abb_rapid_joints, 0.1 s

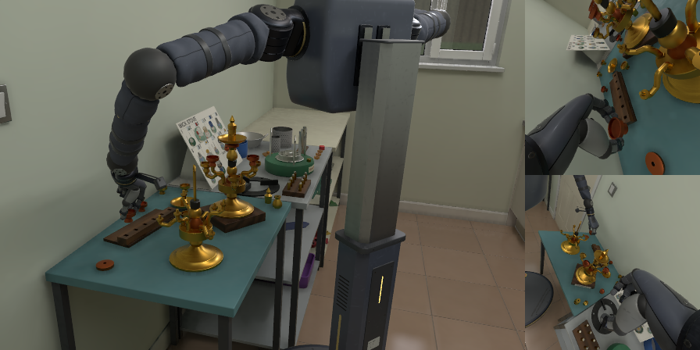R joints 109 73 -100 132 111 -57 -18, 372 -177 489, 0 0 -100, 28 96 0, 25, tips 15 19 124, 15 74 125, 6 44 74, -10 40 66, -21 40 59. L joints -60 70 13 97 137 -11 -112, 313 508 147, 25 25 -94, -72 69 -1, 34, tips 15 -22 124, 24 -71 125, 6 -71 125, -10 -42 56, -22 -41 51. Torso joints 911. Base. Camera -824 813 656, 79 -52 -33, -54 -84 3
T_ROB_R: MoveAbsJ [109.4,73.0,-100.1,131.8,110.7,-57.1,-18.0], vmax, fine, tool0;
T_ROB_R: g_MoveTo 24.6;
T_ROB_R: Set_thumb [15.4,19.3,124.0];
T_ROB_R: Set_index [14.8,74.0,125.3];
T_ROB_R: Set_middle [6.4,43.7,74.0];
T_ROB_R: Set_ring [-10.2,40.0,66.2];
T_ROB_R: Set_little [-21.2,39.5,59.4];
T_ROB_L: MoveAbsJ [-59.6,69.6,13.0,97.2,136.6,-11.4,-111.8], vmax, fine, tool0;
T_ROB_L: g_MoveTo 34.2;
T_ROB_L: Set_thumb [15.1,-21.9,124.4];
T_ROB_L: Set_index [23.7,-71.4,125.2];
T_ROB_L: Set_middle [6.5,-70.9,125.1];
T_ROB_L: Set_ring [-10.0,-42.5,56.2];
T_ROB_L: Set_little [-21.7,-41.4,51.2];
Set_torso [910.9];
Set_base [0.0,0.0,0.0];

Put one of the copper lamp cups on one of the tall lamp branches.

T_ROB_R: MoveAbsJ [109.6,73.1,-99.9,131.9,110.9,-57.4,-17.9], vmax, fine, tool0;
T_ROB_R: g_MoveTo 24.2;
T_ROB_R: Set_thumb [15.3,19.2,124.0];
T_ROB_R: Set_index [14.7,73.9,125.3];
T_ROB_R: Set_middle [6.4,43.4,73.4];
T_ROB_R: Set_ring [-10.2,40.1,65.9];
T_ROB_R: Set_little [-20.9,39.5,59.6];
T_ROB_L: MoveAbsJ [-66.4,64.4,22.3,101.9,124.7,-15.8,-104.5], vmax, fine, tool0;
T_ROB_L: g_MoveTo 19.2;
T_ROB_L: Set_thumb [16.1,-36.6,121.3];
T_ROB_L: Set_index [22.8,-64.1,123.7];
T_ROB_L: Set_middle [6.3,-63.6,123.1];
T_ROB_L: Set_ring [-10.5,-42.0,56.7];
T_ROB_L: Set_little [-21.1,-40.5,51.9];
Set_torso [909.3];
Set_base [-0.1,0.0,0.0];
